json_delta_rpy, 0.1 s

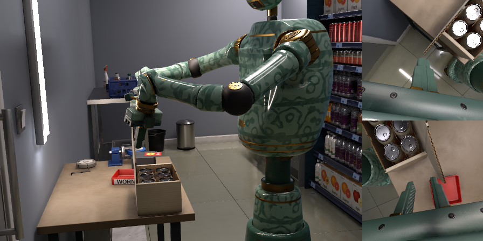R 490 -278 1074, 14 30 -95, 97 -24 6, 30. L 545 144 1093, 22 -23 -95, -90 -42 -11, 0. Base. Camera 651 1542 1417, -17 -97 -18, -98 18 -4

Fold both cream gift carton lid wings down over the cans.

{"right": {"position": {"x": 11.0, "y": -6.8, "z": -0.8}, "rotation": {"roll": 2.7, "pitch": 0.5, "yaw": 2.7}}, "left": {"position": {"x": 6.8, "y": -3.6, "z": -0.6}, "rotation": {"roll": -0.8, "pitch": 0.6, "yaw": -3.5}}}
